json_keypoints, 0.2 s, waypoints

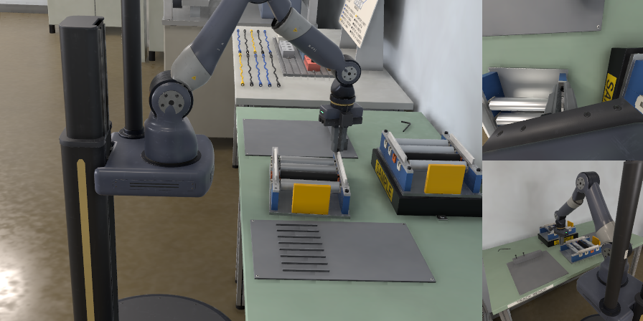R 523 42 74, 0 1 -100, 97 25 0, 9. Base. Camera 183 -1636 756, 4 92 -40, 100 -3 4
{"arm": {"points": [523.3, 41.6, 194.2, 509.4, 38.7, 74.2, 537.2, 45.8, 74.2]}, "base": [0.0, 0.0, 0.000]}

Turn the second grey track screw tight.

{"arm": {"points": [522.0, 40.2, 194.1, 512.3, 43.2, 74.1, 532.0, 37.9, 74.1]}}
